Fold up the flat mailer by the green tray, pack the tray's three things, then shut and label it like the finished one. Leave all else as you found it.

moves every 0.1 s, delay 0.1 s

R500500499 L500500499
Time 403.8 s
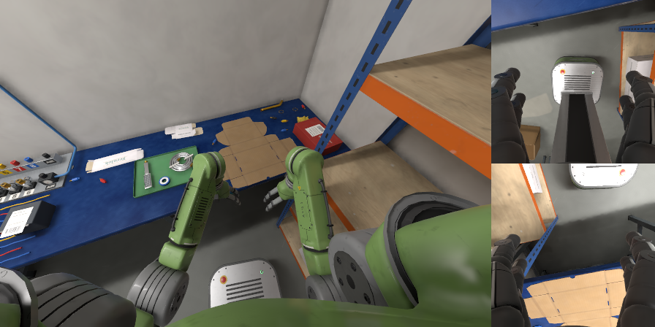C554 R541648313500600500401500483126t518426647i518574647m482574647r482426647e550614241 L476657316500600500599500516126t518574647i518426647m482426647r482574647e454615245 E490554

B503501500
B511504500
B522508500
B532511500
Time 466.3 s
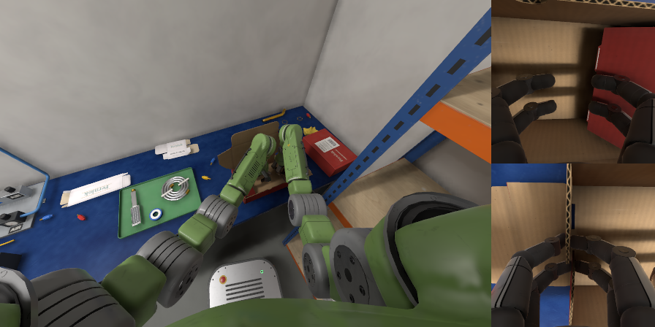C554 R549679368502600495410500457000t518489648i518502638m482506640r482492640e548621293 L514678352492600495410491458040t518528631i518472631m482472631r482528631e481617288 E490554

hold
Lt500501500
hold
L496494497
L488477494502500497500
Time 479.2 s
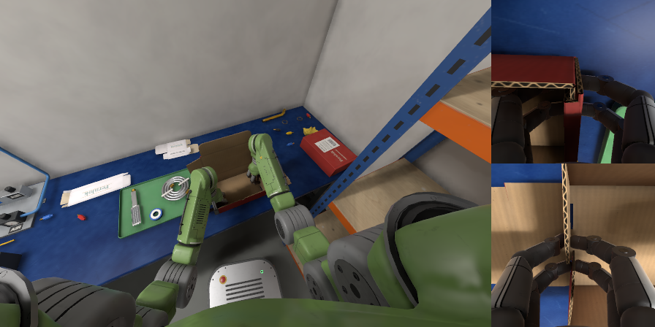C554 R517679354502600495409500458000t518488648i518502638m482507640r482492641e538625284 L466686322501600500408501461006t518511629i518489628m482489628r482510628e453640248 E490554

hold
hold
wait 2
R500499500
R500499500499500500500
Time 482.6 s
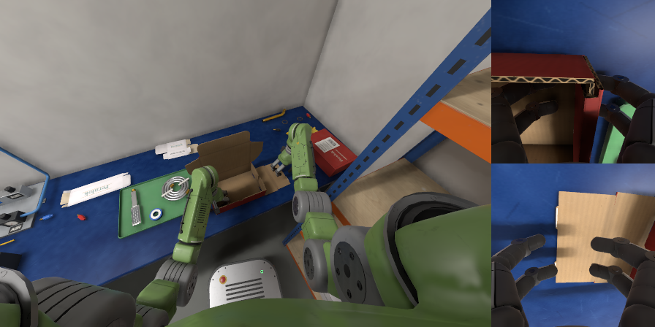C554 R550679367486599491415484450052t518459643i518528631m482528631r482472631e552620295 L467686323500600500408500461036t518526631i518474631m482474630r482526631e454640249 E491554

Rt500504494 L499506499
Rt500504494 L499506498
Rt500504494
Rt500504495
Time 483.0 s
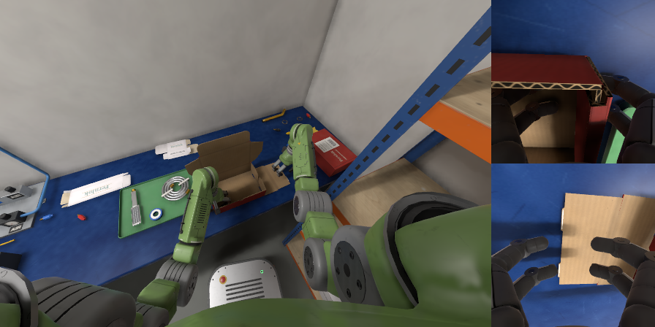C554 R551679368486599492415484449047t518465635i518528631m482528631r482472631e553621296 L467687324501600501408501461035t518526631i518475629m482475629r482526631e454640249 E490554

Rt500504496 Li500499502
Rt500504498 Li500498502m500499502
Rt500504499
Lm500498503
Li500497503
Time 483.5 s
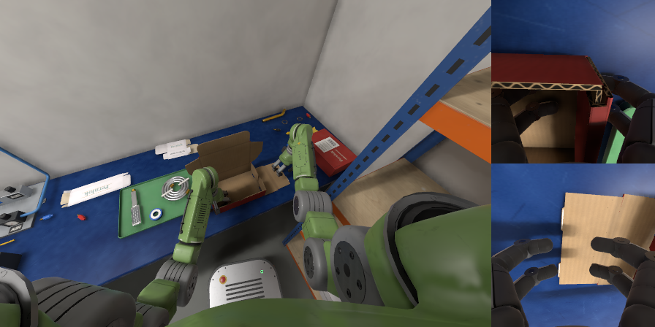C554 R551679368487599492415484449041t518471631i518528631m482528631r482472631e552621296 L467687324501600501408501461035t518526631i518475629m482475629r482526631e454641249 E490554

hold
Li500497503m500498503
Li500497503m500497503
hold
R499500499
R498507499 Li500496503m500497503
R498518500
R498520500
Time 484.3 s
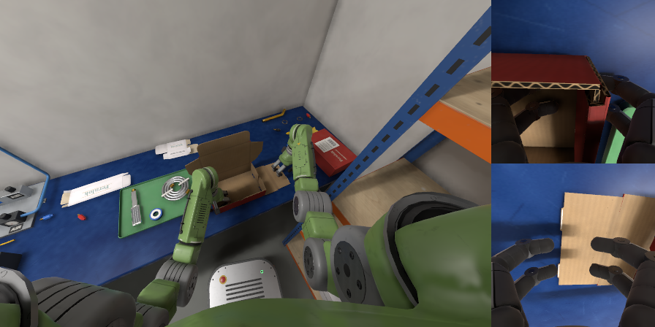C554 R550680368487599492415484449040t518472631i518528631m482528631r482472631e552621296 L467687324501600501408501461036t518526631i518475630m482475630r482526631e454641249 E490554

R497514499 Li500496504m500497503
R495506498500500500500
R494501497 Lm500496503
R495500496501500501500
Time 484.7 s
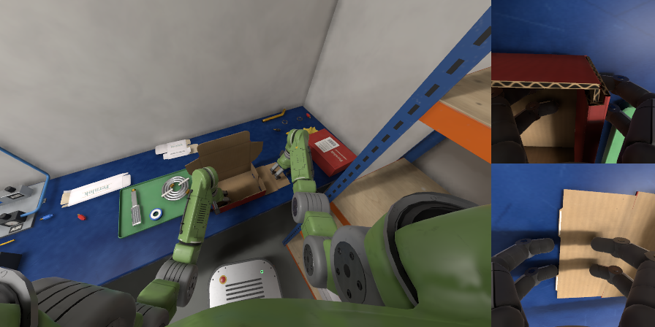C554 R549686368487599492415484449040t518472631i518528631m482528631r482472630e552623296 L467687324501600501408501461036t518526631i518475630m482475630r482526631e453641249 E490554

R497500497503500502500
R498499498507500505500r500502500 Li500495503
R499498498511500508500
R499497498512500509500r500504499
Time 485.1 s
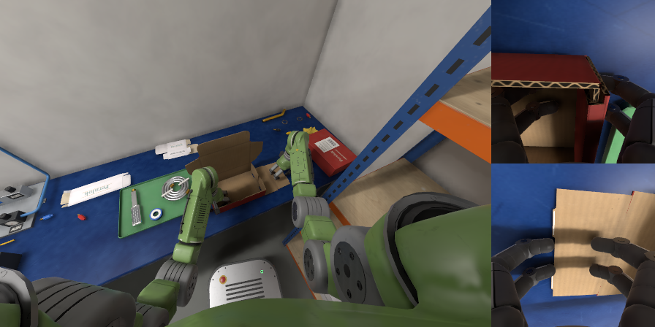C554 R548686367482598499416484448040t518472630i518528631m482528631r482469631e552627289 L467687324501600501408501461036t518526631i518475630m482475631r482526631e454640249 E490554

R499497498511499508500
R498498499509499506500r500505499 Lm500495503
R498498499508500506500r500506498
R497499500506504505500 Li500494504
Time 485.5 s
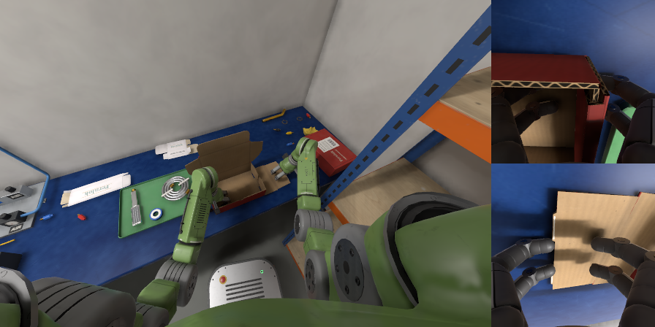C554 R548685368472595514418484445040t518472631i518528631m482528631r482469632e553631282 L467687324501600501408501461036t518526631i518474630m482474631r482526631e453640249 E490554

R496499500502509504500r500507498
R495499501499513504500i500501500r500507498
R495500501499514503500
R495499500496512503500r500506498
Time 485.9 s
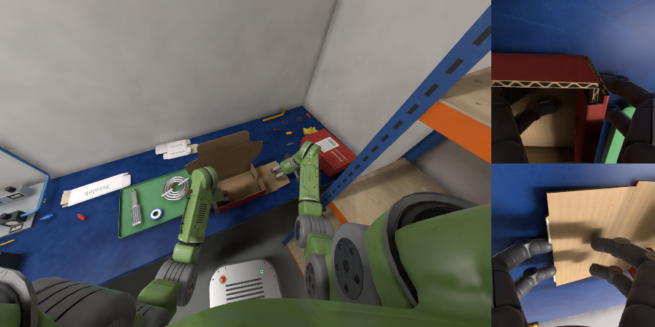C554 R547684368469593521412480457041t518471631i518528631m482528631r482471631e553632279 L467687324501600501408501461036t518526631i518475630m482475631r482526631e453640249 E490554

R495498500491510503500t500502500
R495497501488509503500 Li500493503m500494503
R496496501487508503500t500503499
R496496499488503503500t500504499
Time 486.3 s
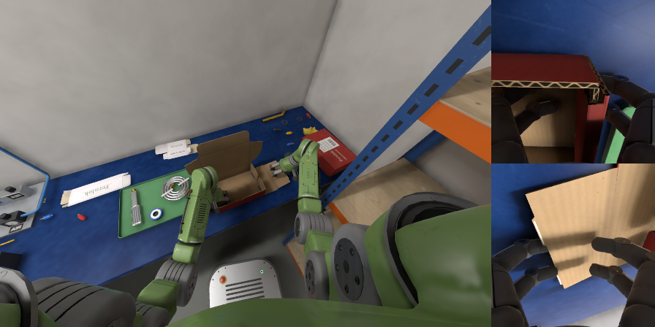C554 R546683369468594514407472474042t518470631i518529631m482528631r482473629e554630285 L467687324501600501408501461036t518526631i518474630m482475631r482526631e453640249 E490554

R495495497489497503500i500499500
R494495496489493503500r500502501
R493495495490492502500t500504498
R494496495493494501500r500501502 Lm500494503
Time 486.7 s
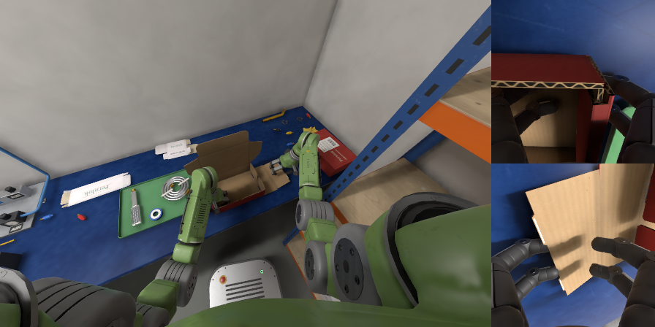C554 R545681368464593498410464475041t518471632i518528631m482528631r482474628e555624294 L467687324501600501408501461037t518526631i518473630m482474630r482526631e453641249 E490554

R496498497496496501500r500501502
R499498499t500499500
Rr500499501
Rt500498501r500498500 Li500497504
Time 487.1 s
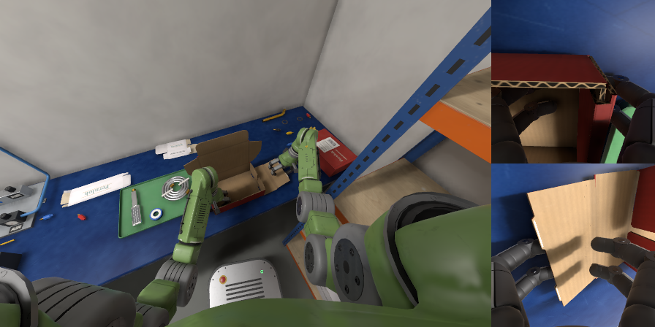C554 R544681367463592492412462472038t518474630i518528631m482528631r482474631e556623296 L467687324501600501408502461039t518526631i518472630m482473631r482526631e454640249 E491554

R499499500 Lm500496503
hold
R500500500 Li500498504m500497503
Li500498503m500497502
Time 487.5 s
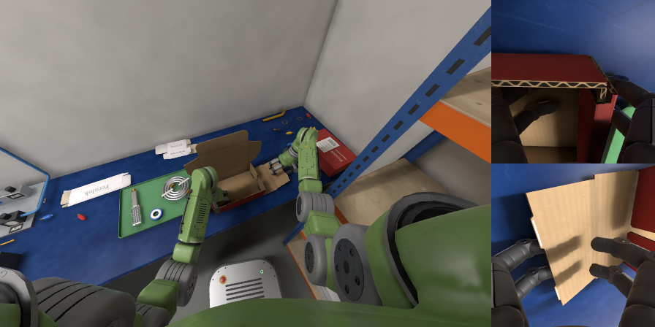C554 R544681367463592491412462472040t518472631i518528631m482528631r482472631e555623296 L467687324501600501408502461038t518526631i518472631m482473631r482526631e454640249 E490554

hold
Li500498503
hold
R499498499499499500500 Lm500497502
R496493497497495502500 Li500499503
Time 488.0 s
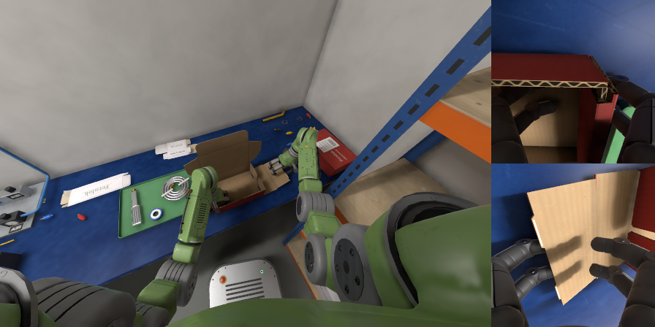C554 R544681367463592491412462472040t518472631i518528631m482528631r482472631e555623296 L467687324501600501408502461038t518526631i518473631m482473631r482526631e454640249 E490554

R494487496496492504500
R493483496497493504500
R491480495499495502500 Li500499502r500499499
R487476493502498501500t500501499
